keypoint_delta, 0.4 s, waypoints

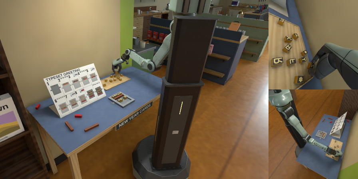R -156 779 1660, -4 98 21, -100 -4 1, 9, tips 20 36 148, 21 75 150, 8 52 83, -13 48 73. Base. Camera 835, 2 51 86, 100 -4 0

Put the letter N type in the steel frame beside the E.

R513486440498500499516501503t501513497i502487496m500500495r500502495 B500500500
